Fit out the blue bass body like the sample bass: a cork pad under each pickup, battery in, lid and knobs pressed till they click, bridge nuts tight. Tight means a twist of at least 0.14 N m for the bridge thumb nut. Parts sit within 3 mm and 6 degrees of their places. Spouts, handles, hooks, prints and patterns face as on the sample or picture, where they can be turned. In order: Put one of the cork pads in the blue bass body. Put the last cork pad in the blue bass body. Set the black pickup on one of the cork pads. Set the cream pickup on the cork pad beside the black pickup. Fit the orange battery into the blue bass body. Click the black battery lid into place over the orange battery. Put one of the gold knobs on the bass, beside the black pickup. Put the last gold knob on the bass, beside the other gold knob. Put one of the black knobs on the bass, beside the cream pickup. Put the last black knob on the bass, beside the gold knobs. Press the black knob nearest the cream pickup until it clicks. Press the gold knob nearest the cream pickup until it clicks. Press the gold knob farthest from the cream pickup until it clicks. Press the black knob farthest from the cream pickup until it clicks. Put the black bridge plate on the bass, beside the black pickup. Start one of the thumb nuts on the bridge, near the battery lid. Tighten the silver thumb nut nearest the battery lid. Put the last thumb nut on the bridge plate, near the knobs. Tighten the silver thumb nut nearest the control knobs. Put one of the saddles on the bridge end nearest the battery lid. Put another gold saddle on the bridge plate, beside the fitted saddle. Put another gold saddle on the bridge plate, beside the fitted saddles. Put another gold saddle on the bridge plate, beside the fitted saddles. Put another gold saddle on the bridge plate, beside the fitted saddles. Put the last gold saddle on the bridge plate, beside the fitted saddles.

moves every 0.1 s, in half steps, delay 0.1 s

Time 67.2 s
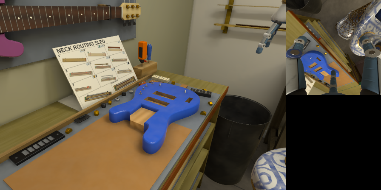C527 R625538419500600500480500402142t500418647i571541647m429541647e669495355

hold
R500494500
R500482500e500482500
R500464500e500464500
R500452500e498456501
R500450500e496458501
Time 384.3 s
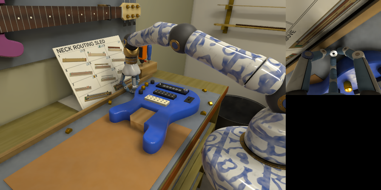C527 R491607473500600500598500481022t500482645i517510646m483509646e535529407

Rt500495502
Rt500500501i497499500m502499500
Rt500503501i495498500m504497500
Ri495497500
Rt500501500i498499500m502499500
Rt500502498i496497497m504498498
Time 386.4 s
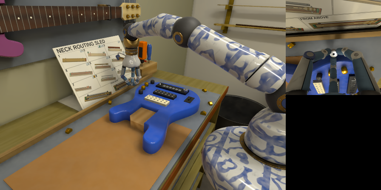C527 R491595473500600500590500543017t500485646i515509646m485508646e537524407

R506470500500422500500
R508472499500418500500
R508472499499416498500
R509472501499412498500
R511472500498410501500
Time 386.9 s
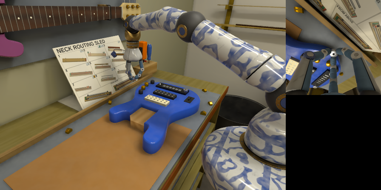C527 R493587473501600500536500593017t500485646i515509646m485508646e540520408

R512472498498408501500
R515474499500406500500
R517476500500404500500
R519476500499404498500
R522476501500402500500
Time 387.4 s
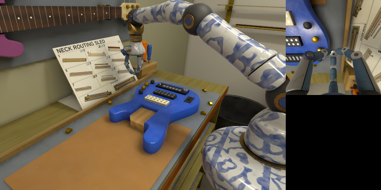C527 R496580473500600500450500587017t500485646i515509646m485508646e545514408

R521482499498402501500
R523484500500402500500
R525486499499400498500t500505497i494495496m505496497
R527488499499402498500
R530492500500404500500
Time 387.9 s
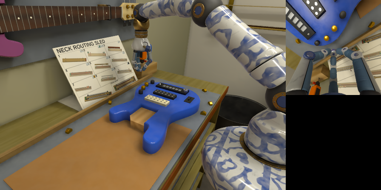C527 R502576473500600500402500521017t500485646i515509646m485508646e551508409

R530494500500404500500
R529496498500406500500
R529498498497408499500
R530498500500410500500
R530502500500412500500
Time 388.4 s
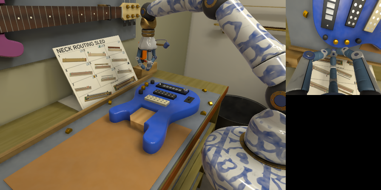C527 R511575473500600500428500431017t500484646i515508646m485508646e559502410

R530502500500414500500
R528504501500416500500
R530506500500420500500
R529508498500426500500
R527510499500428500500
